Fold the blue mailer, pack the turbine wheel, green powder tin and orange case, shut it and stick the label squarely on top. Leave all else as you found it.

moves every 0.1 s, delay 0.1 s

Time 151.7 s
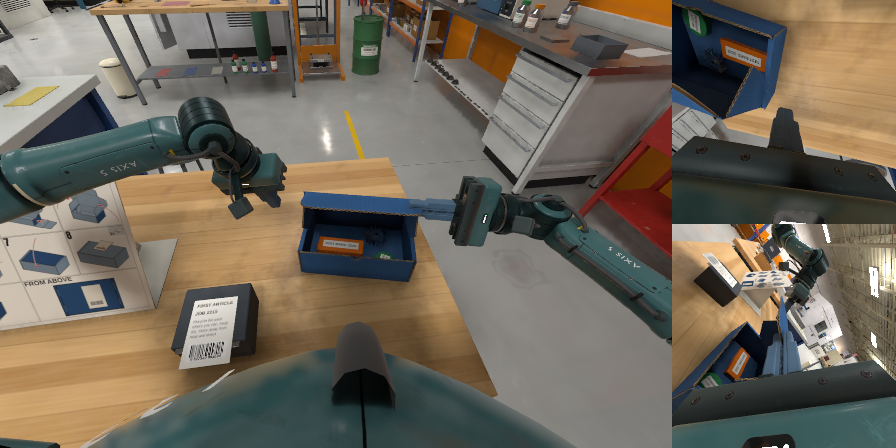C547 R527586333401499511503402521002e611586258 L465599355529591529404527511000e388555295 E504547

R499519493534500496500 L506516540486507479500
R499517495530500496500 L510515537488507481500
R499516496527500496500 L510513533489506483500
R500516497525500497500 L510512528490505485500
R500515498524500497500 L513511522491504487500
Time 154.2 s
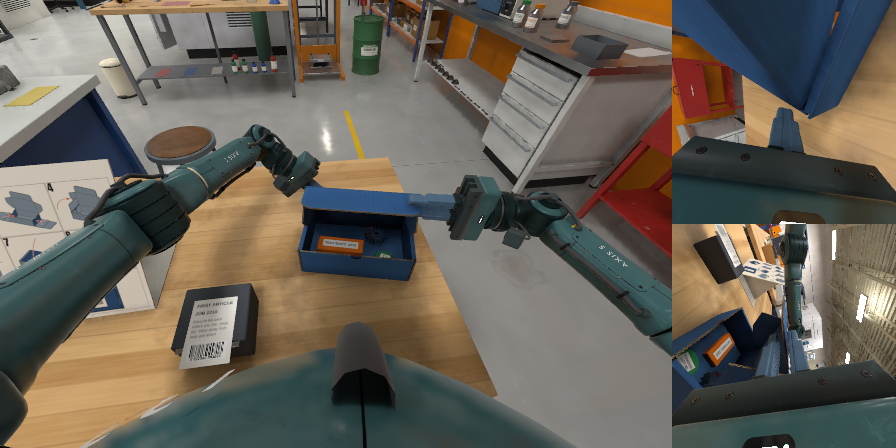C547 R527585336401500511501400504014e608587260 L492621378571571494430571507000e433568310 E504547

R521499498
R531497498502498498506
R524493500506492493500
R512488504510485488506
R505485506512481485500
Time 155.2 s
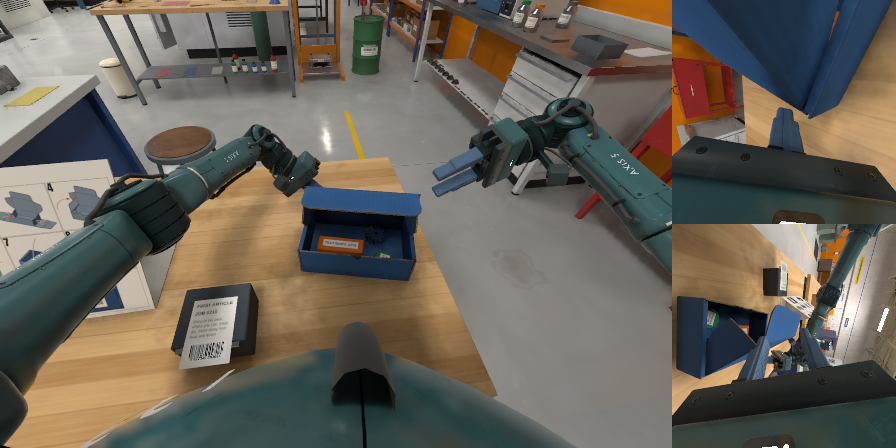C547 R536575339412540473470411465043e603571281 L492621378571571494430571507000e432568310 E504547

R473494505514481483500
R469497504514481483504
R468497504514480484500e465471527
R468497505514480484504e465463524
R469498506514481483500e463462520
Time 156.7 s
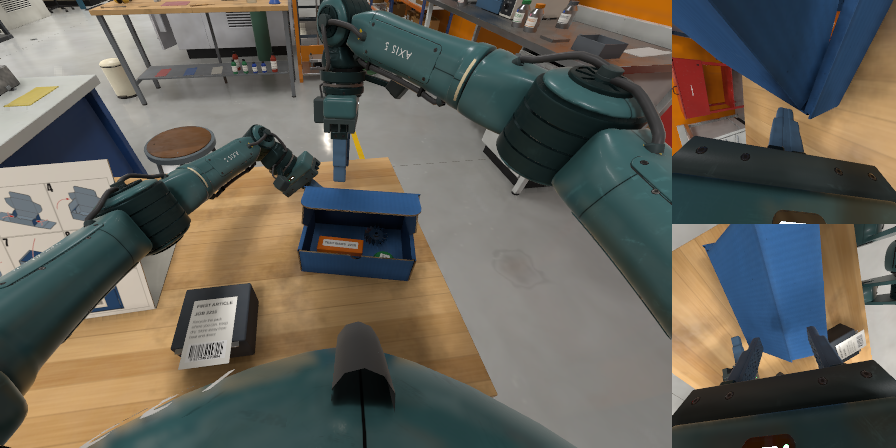C547 R497578349498597477489476403062e547535306 L492621378571571494430571507000e433568310 E504547

hold
hold
R499507494504500500500 L500500497
R498514488508499499500 L499500494
R498517485510499499500 L498501493
R497517486510500499500 L498500493
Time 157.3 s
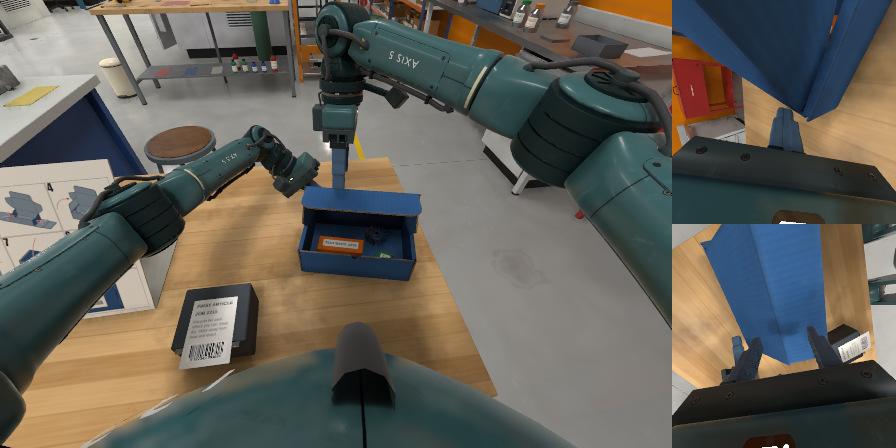C547 R497582346499599484490484402062e555537307 L492621377571571494430571508000e428569309 E504547

R498519489510500499500
R499520493510500499500
R500522495511500499500
R500522498513500499500
R500523501514500499500
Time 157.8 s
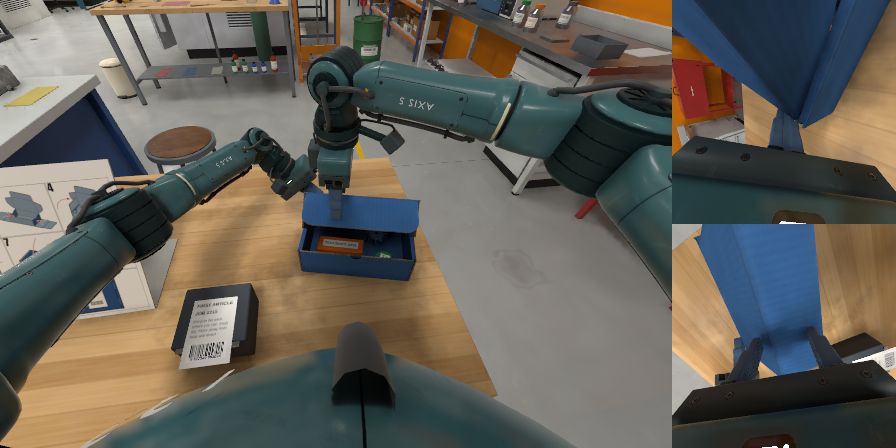C547 R496592341501600502489502401062e562539306 L491621375571571494430571507000e426570309 E504547

R501523504515500498500
R501523508513500498500
R501522510510499499500
R501520508507500499500
R501519505505500499500
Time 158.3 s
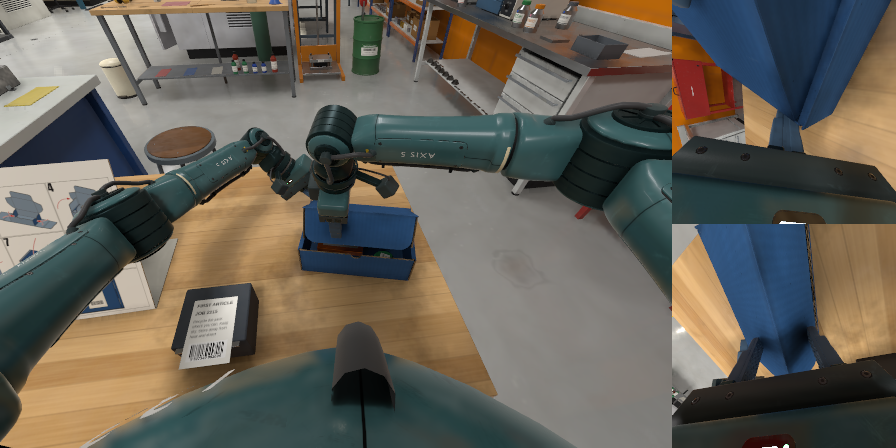C547 R496605344503596527490527404063e565544306 L492621376571571494430571508000e426570309 E504547

R500519500505500499500
R500518496504500499500
R500514494496500500500
R500509493487500501500
R500506493482500502500
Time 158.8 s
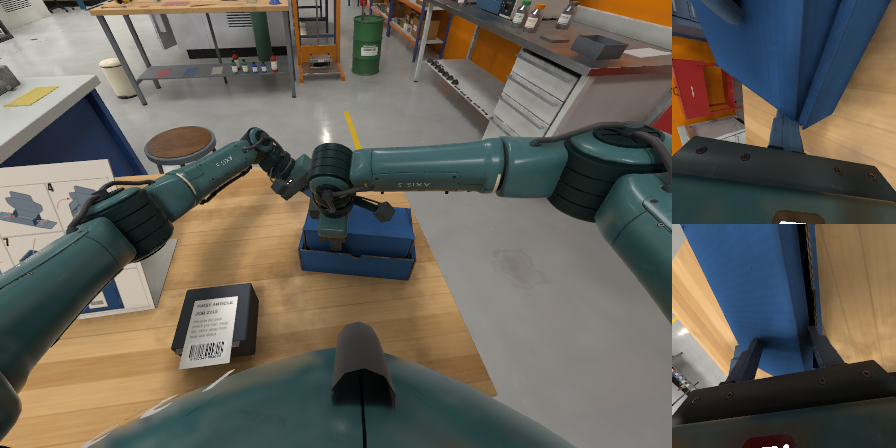C547 R496612342503596528490529405064e565548306 L492621375571571494430571508000e426570309 E504547

R500506493480500502500
R499508495480500502500
R499510496482500501500
R500512497486500501500
R500514498488500501500
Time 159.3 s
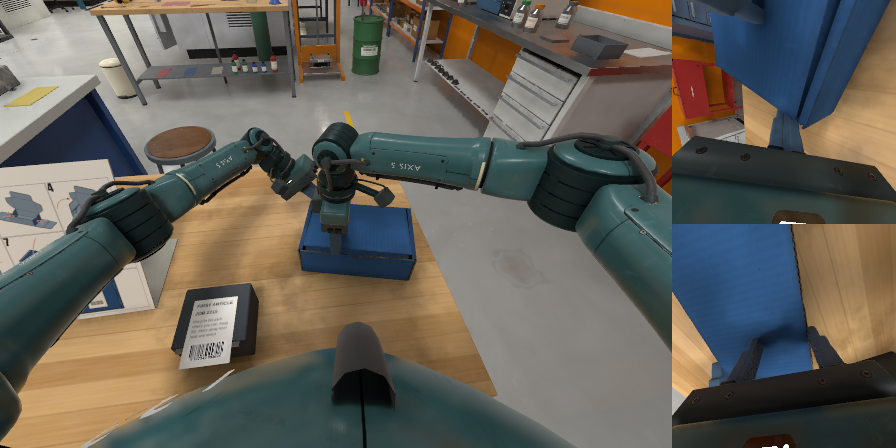C547 R496615341500600500489500401063e562551306 L491621375571571494430571507000e426570309 E504547

R500510498 L500500500
hold
hold
hold
hold
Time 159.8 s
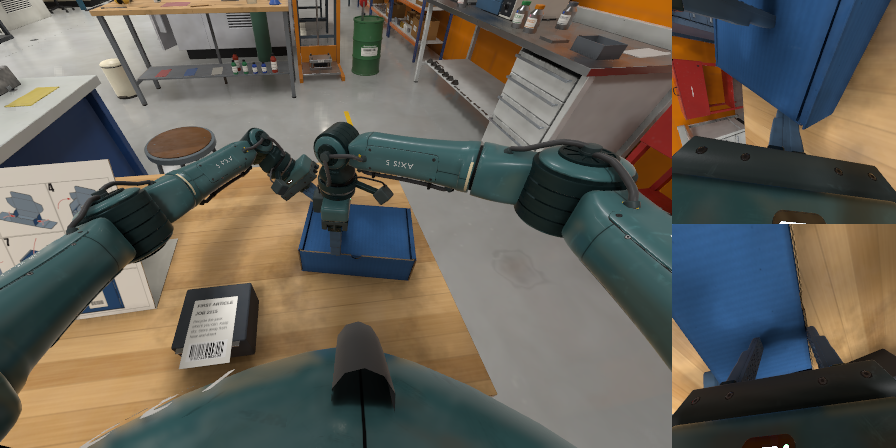C547 R496616341499600493489493401062e559553306 L491621376571571494430571508000e426570309 E504547

hold
hold
L499502502
hold
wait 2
R501489497 L483488507501499500500
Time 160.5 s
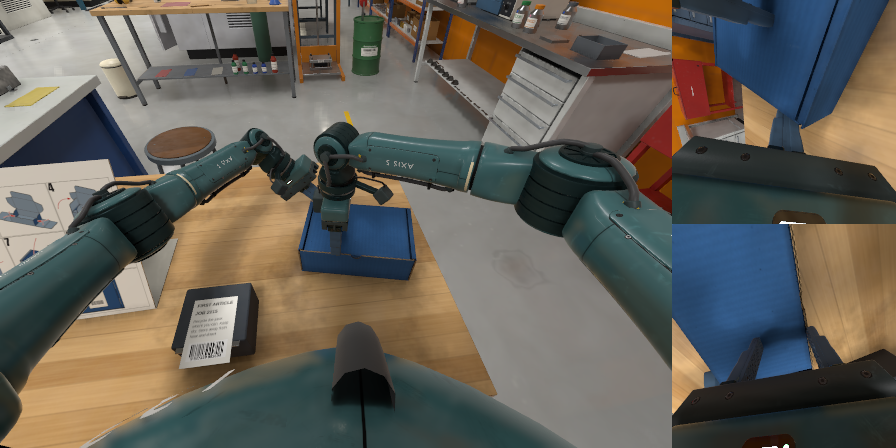C547 R496616341499600493489493401062e559553306 L491621376571571494430571508000e427570309 E504547

R503471496496498501492 L465476512
R512468492498490501500 L460470508501499500500
R523479486500481500481 L467472501502497499500
R530492484501478500500 L478479496504491495500
R531498484501477500500 L488485493505484490500
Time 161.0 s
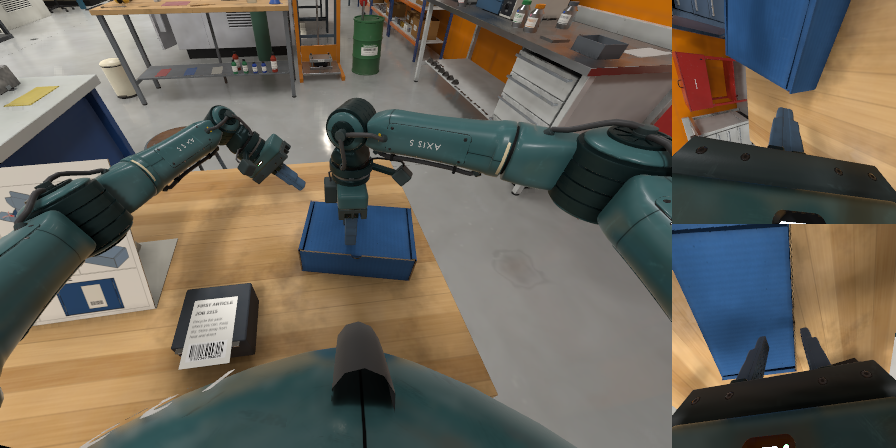C547 R503605336500600492508492401043e567547306 L475608379572570500430572507000e415566308 E504547

R532501483501476500489 L493486488506480487500
R535502481501474500500 L495484483508478486500
R538502479501472500487 L496484478509477485500
R538502478501471501500 L496483476509476485500
R535502480500474501488 L495484477508478485511
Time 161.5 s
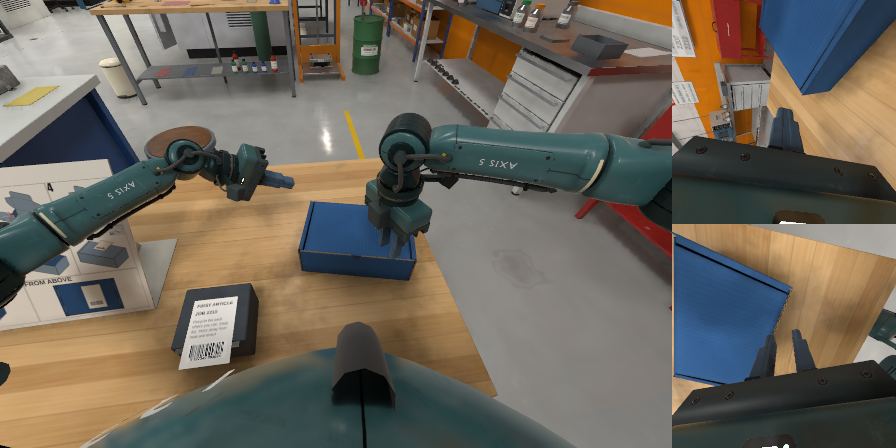C547 R522606326503600497555496416021e587546299 L471600370578548540450587493000e388572288 E504547

R526502486500480501500 L497487482506484488500
R519501490500485501500 L499491488504489491500
R516501491500488500500 L500493490503491493500e495511484
R516501491500489500500 L500493488503491493500e500526478
R517501490500487501489 L499492488504489493512e505537473
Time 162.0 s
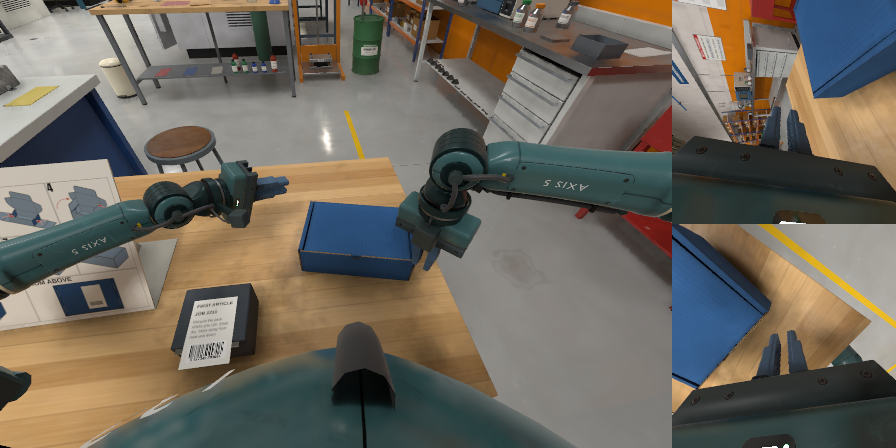C547 R536607318501600499580498440011e603546288 L469594361571527565471595491011e377575271 E504547

R521501488500484501500 L498490487505487491500e513547467
R524502487501482501500 L497488485506485490500e522554460
R522501488501484501500 L495488485506484490511
R512501493500491500500 L494488485506484490500e545556454
L494489485506484490500e565559449
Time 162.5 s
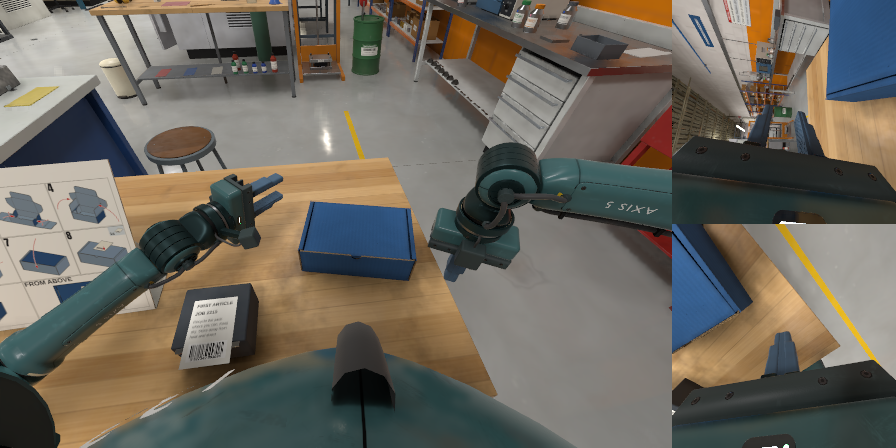C547 R546607312500600501593501464000e612546279 L467588354556511582489599495034e385596256 E504547

L494490486506485491500e579552449
L496494491504490494500e558529466
L499498497501496498500e525510487
hold
hold
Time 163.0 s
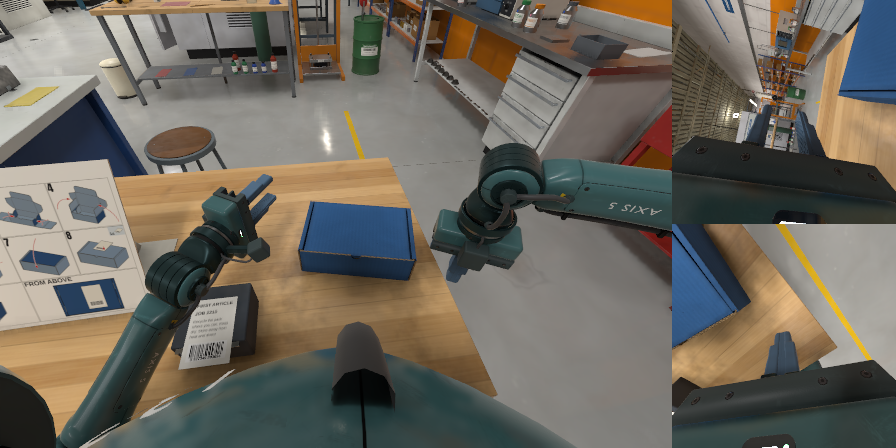C547 R546607312500600500593500464000e613546279 L464585348540500591500600500034e413616236 E504547

hold
hold
L501500499
hold
L501500499
hold
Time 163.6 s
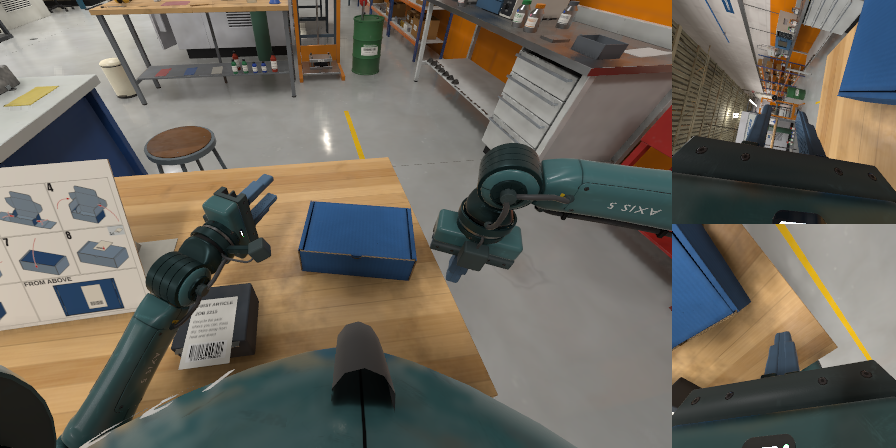C547 R546607312500600500593500464000e613546279 L464585348541500591500600500034e413616236 E504547

hold
hold
B498498507
B495493519
B491487533
B487481545
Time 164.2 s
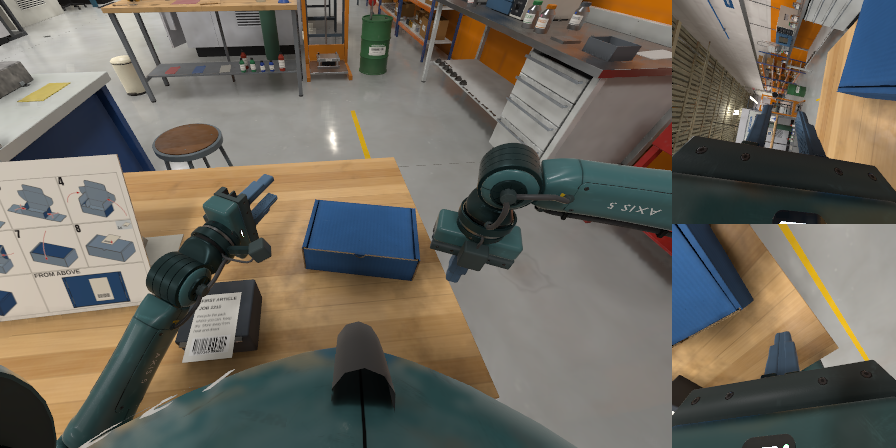C547 R546607312500600500593500464000e613546278 L465585348541500591500600500034e413616237 E504547

B484477556
B483473565
B482471570
B481470572
B481471572
